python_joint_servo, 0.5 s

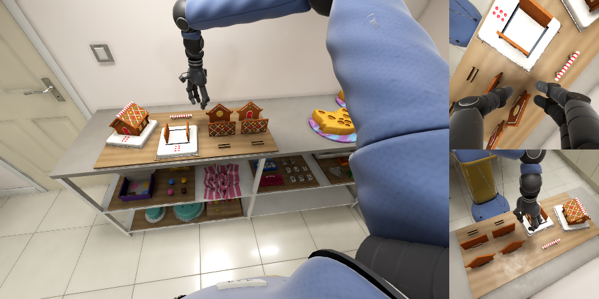R joints 115 20 -117 83 -73 24 128, 896 -98 179, 4 2 -100, 92 39 5, 40, tips 0 -32 176, 15 30 178, -15 30 178. Torso joints 656. Base. Camera 136 -25 614, 67 -18 -72, -26 -97 0
arm.servo_j([2.008, 0.355, -2.047, 1.440, -1.269, 0.413, 2.228])
arm.gripper.move(0.040)
arm.move_thumb(0.000, -0.032, 0.176)
arm.move_index(0.015, 0.030, 0.178)
arm.move_middle(-0.015, 0.030, 0.178)
torso.move(0.656)
base.move(0.000, 0.000, 0.000)

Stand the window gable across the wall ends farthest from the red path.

arm.servo_j([2.033, 0.408, -2.104, 1.406, -1.270, 0.422, 2.507])
arm.gripper.move(0.039)
arm.move_thumb(0.000, -0.031, 0.176)
